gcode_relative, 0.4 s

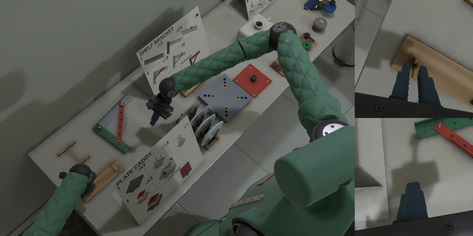R 685 -97 112, -5 47 -88, 99 11 0, 0. L 673 311 46, 0 0 -100, 29 -96 0, 14. Base. Camera 202 462 1649, 24 -38 -89, -72 -69 10

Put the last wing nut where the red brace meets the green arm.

T2 G91 G1 X0.4 Y-0.2 Z-6.5 A0.0 B-0.2 C-0.1 S14.1
